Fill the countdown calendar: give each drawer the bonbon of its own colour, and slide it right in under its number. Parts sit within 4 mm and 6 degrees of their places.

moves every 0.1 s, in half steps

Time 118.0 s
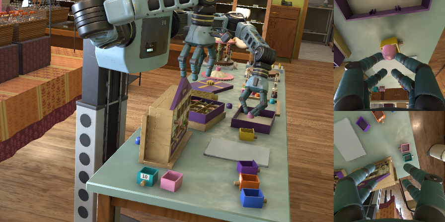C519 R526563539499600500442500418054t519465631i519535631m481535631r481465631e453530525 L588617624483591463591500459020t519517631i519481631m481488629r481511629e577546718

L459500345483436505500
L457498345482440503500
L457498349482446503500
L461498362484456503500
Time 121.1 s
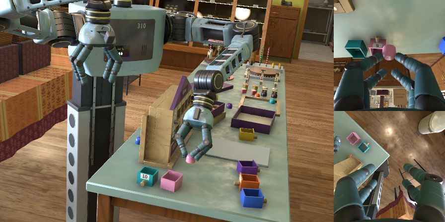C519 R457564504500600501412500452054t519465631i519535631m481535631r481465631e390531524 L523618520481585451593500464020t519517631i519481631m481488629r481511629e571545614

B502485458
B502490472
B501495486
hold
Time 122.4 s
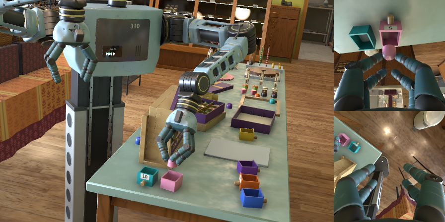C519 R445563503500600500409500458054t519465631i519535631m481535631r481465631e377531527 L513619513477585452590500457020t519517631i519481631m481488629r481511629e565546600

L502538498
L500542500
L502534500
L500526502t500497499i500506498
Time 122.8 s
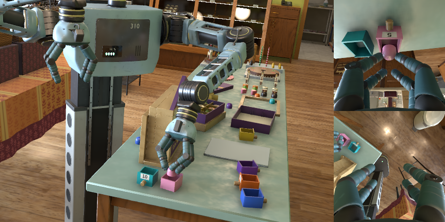C519 R445563502500600500409500458054t519465631i519535631m481535631r481465631e377531527 L513625512477585452590500457020t519517631i519481631m481488629r481511629e564549598

L500514502t500499500i500502500
L501508504t500501500i500499500m500499500r500501500
L501502504500498500500t500503500i500497500m500496500r500504500
Lt500505499i500495499m500494500r500506500
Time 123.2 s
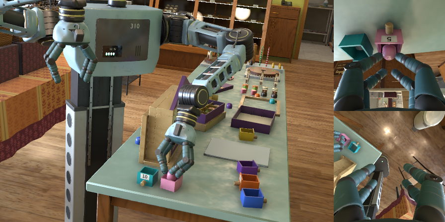C519 R445563502500600500409500458054t519465631i519535631m481535631r481465631e377531527 L513628512477585452590500457024t519519631i519480631m481487630r481512629e564551598

Lt500515500i500485500m500482501r500518502
Lt500513500i500488500m500483501r500517502
L500494502t500509500i500492500m500486501r500515501
L501488504502500498500i500497500r500508501
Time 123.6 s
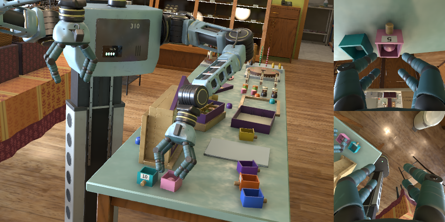C519 R445563502500600500409500458054t519465631i519535631m481535631r481465631e377531527 L513627512478585452591500458048t519532631i519468631m481471631r481529631e564551598

L507488515515500492500
L513492530530500485500m500498500
L517502540538500484500r500501500
L515510542536500484500
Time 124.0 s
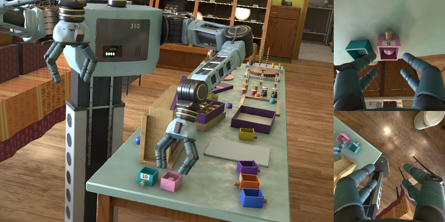C519 R445563502500600500409500458054t519465631i519535631m481535631r481465631e377531527 L515626516484592464591500458050t519533631i519467631m481468631r481532631e562548597

L511510531525500490500
hold
hold
hold
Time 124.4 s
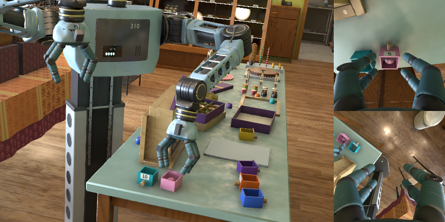C519 R445563502500600500409500458054t519465631i519535631m481535631r481465631e377531527 L516628520488596474591500458050t519533631i519467631m481467631r481533631e561547595

hold
L507512517
L513526528498502498500
L515538532
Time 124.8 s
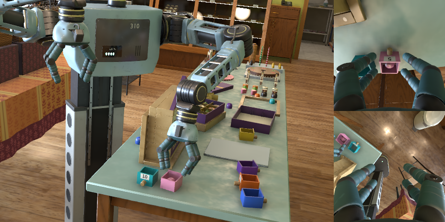C519 R445563502500600501409500458054t519465631i519535631m481535631r481465631e377531527 L518631523488596474590500457050t519533631i519467631m481467631r481533631e562547596

L512540526t500495500i500505500m500505500r500495500e507510507
L507530517
L504516510t500495500i500505500r500495500
Lt500495500i500505500m500499500r500500499
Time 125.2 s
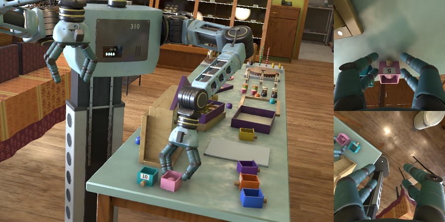C519 R445563502500600500409500458054t519465631i519535631m481535631r481465631e377531527 L519635525488596474590499457040t519528631i519472631m481470631r481530631e563549597

L501502504t500495500i500505500m500499500r500501500
Lt500498500m500504500r500496500
Lt500492497i500515495m500517496r500482496
Lt500484494i500526489m500530490r500469490
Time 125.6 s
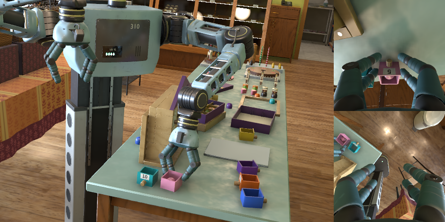C519 R445563502500600500409500458054t519465631i519535631m481535631r481465631e377531527 L519636525488596474590499457024t519521630i519481629m481471631r481529631e563549597

L500498502t500481493i500529487m500534487r500466487
L500490502496500503500t500489496i500516493m500530489r500470489
L501478504491500506500t500512505i500482507m500506500r500495500
L503458508485504508500r500494500
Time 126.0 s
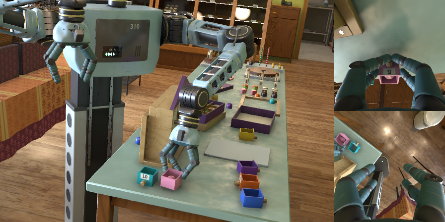C519 R445563502500600501409500458054t519465631i519535631m481535631r481465631e377531527 L519634525486595471590500457008t519515628i519491626m481471631r481529631e564548599

L510442515483514509500i500481507m500508500r500493500
L534436535485534508500i500490503m500510500r500491499
L558438557489556506500m500511499r500490498
L575442573494578503500m500512499r500488498
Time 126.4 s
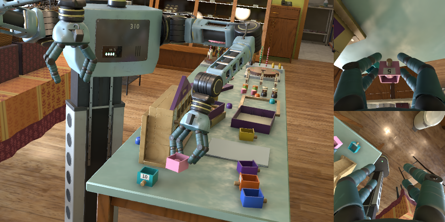C519 R445563502500600501409500458054t519465631i519535631m481535631r481465631e377531527 L525623532475591468578499438030t519523631i519477631m481471632r481529632e572545610

L580446580498592502500m500513498r500487498
L580450580500600502500m500514497r500486497
L578450579500602502500m500515497r500485497
L578450579502600502500m500516496r500484497
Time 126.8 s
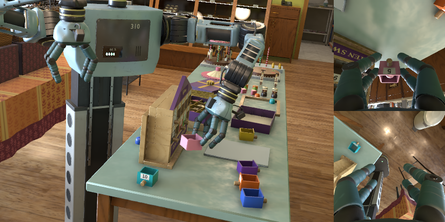C519 R446563503500600500409500458054t519465631i519535631m481535631r481465631e377531527 L539614546461591486531499405030t519523631i519477631m481471633r481529632e578546625

L578448579502598500500m500517495r500483496
L573450575503586493500m500518495r500482496e504480524
L564454567502570488500m500519494r500481495
L547464553502548486500m500519494r500480495
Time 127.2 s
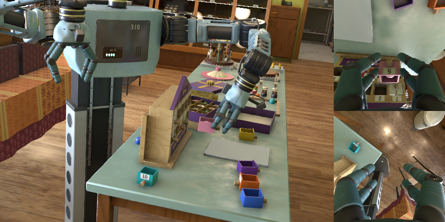C519 R446563503500600500409500458054t519465631i519535631m481535631r481465631e377531527 L551606558463593505482499402030t519523631i519477631m481472632r481529632e580544630

L532474537500530488500m500520494r500479494
L518486521501516492500m500521494r500478494
Lm500522493r500477493
Lr500476493
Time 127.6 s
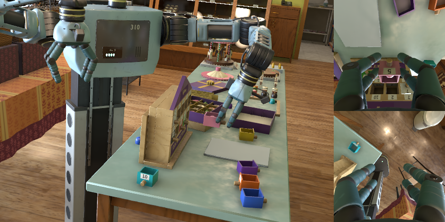C519 R446563503500600500409500458054t519465631i519535631m481535631r481465631e377531527 L555603562468594509473500404030t519523631i519477631m481472632r481529632e580542633

Lm500523492r500476492
Lm500524492r500475492
Lm500525491r500474491 B499501500
Lm500526491r500473491 B493504500
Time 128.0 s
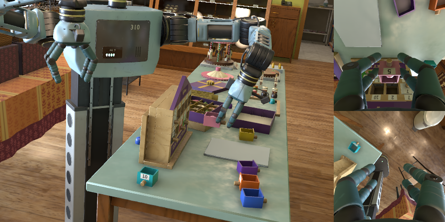C519 R446563503500600501409500458054t519465631i519535631m481535631r481465631e377531527 L555604562468594509473500404030t519523631i519477631m481472632r481528632e580542633

Lr500472490 B481511501
Lm500527490 B468519502
Lm500528490r500471489 B458526502
Lm500529489r500470489 B453529502
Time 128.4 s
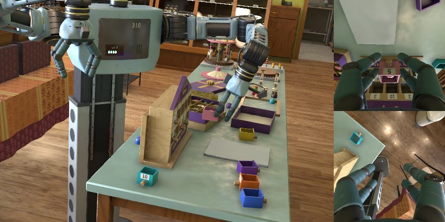C519 R446563520500600500409500458054t519465631i519535631m481535631r481465631e377531542 L555603580468594509473500404030t519523631i519477631m481472632r481528632e580542649

Lm500530489r500469488 B453529502
Lm500530488 B457526502
Lm500531488r500468487 B465522502
Lm500532487r500467486 B476515502
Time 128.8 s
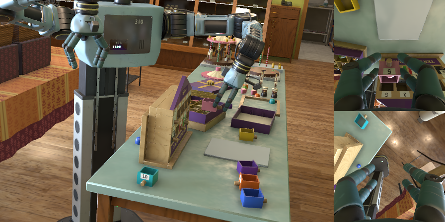C519 R448563541500600500409500457054t519465631i519535631m481535631r481465631e379531563 L556603602468594508474500403030t519523631i519477631m481472632r481528632e580542670

Lm500533487 B490506501
Lm500533486r500466485
Lm500534486r500465485
Lm500535485
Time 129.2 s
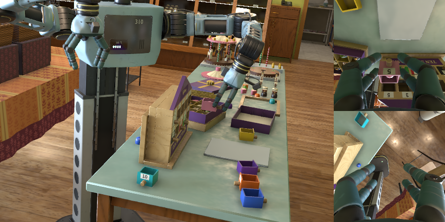C519 R448564541500600501410500457054t519465631i519535631m481535631r481465631e379531566 L556604601468594509474500403030t519523631i519477631m481472632r481527632e580542673

Lm500536485r500464484
Lm500536484
Lm500537484r500463483
Lm500538483r500462483
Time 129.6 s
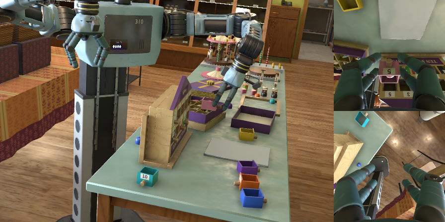C519 R448563542500600500410500457054t519465631i519535631m481535631r481465631e379531566 L556603603468594508474500403030t519523631i519477631m481472632r481527632e580542674

Lr500462482
Lm500539482r500461482
hold
Lm500540481
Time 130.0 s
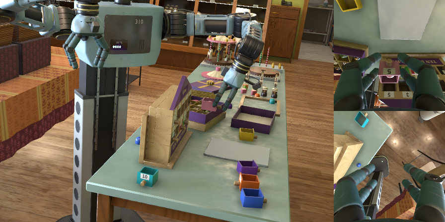C519 R448563542500600500410500457054t519465631i519535631m481535631r481465631e379531566 L556604602468594509474500403030t519523631i519477631m481472632r481527632e580542674

Lr500460481
Lm500541481
Lr500459481
L494500503m500542480
L485498507
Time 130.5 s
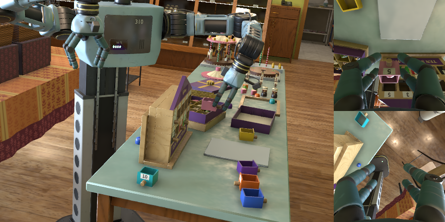C519 R448563542500600500410500457054t519465631i519535631m481535631r481465631e379531566 L556604602468594509474500403030t519523631i519477631m481472632r481527632e580542674

L473498510
L458496515
L452498516
L458498513
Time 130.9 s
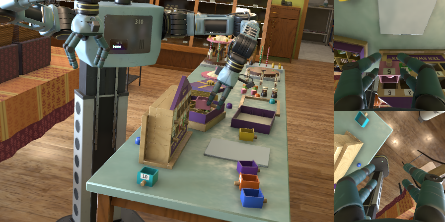C519 R448563542500600500410500457054t519465631i519535631m481535631r481465631e379531566 L550603604469595509474500403030t519523631i519477631m481472632r481527632e581542675

L471498509
hold
hold
hold
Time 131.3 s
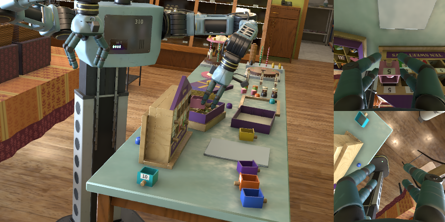C519 R448563542500600500410500457054t519465631i519535631m481535631r481465631e379531566 L546603605468594509474500403030t519523631i519477631m481472632r481527632e581542675

L500500502489500518500
L502500502481500533500
L505500503483500531500
L505500503490500516500
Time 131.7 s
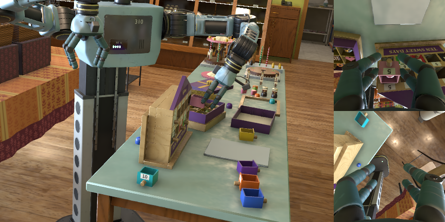C519 R448563542500600500410500457054t519465631i519535631m481535631r481465631e379531566 L546603605456590502475489404030t519523631i519477631m481472632r481527632e581545680

L498498502505500491500
L492498499515500477500
L490498500515500477500
L488498502
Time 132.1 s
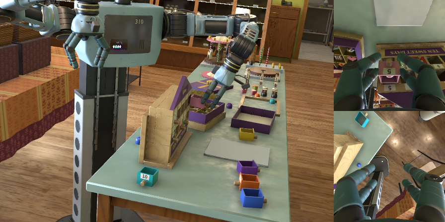C519 R448563542500600500410500457054t519465631i519535631m481535631r481465631e379531566 L546603605463593506474496404030t519523631i519477631m481472632r481527632e581544677

L483498507
L476498512
L466498514
L460498513
